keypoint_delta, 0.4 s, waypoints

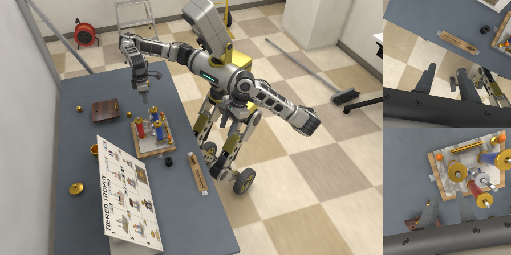R -260 915 1055, 0 100 0, 24 0 -97, 34. L 104 813 748, -26 95 -14, -48 0 88, 42. Base. Camera 1106, -3 73 68, 100 4 0

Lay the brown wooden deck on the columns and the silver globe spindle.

R443497532525501500475501500 L500500500 B500500500
